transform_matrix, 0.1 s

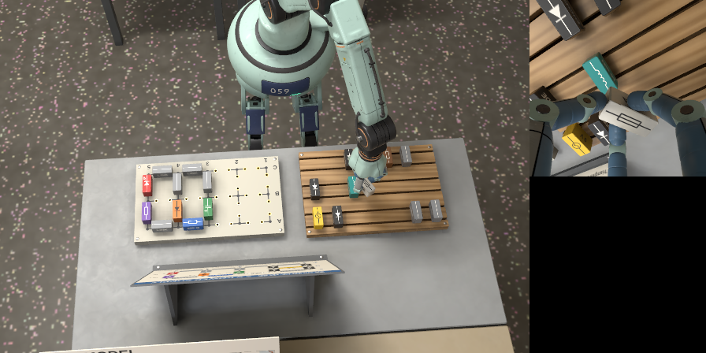R 429 176 896, -1 1 -100, 86 50 0, 25, tips 0 -21 145, 17 9 145, -18 10 145. Base. Camera 1230 -128 2478, -46 2 -89, 7 100 -1
matrix: -0.504 0.864 -0.006 0.429 0.864 0.504 0.007 0.176 0.009 -0.002 -1.000 0.896; gripper: 0.025; thumb: 0.000 -0.021 0.145; index: 0.017 0.009 0.145; middle: -0.018 0.010 0.145
base: 0.000 0.000 0.000

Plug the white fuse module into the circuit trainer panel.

matrix: -0.653 0.757 -0.007 0.440 0.757 0.653 0.005 0.115 0.008 -0.002 -1.000 0.896; gripper: 0.010; thumb: 0.000 -0.016 0.143; index: 0.009 0.005 0.142; middle: -0.009 0.006 0.141
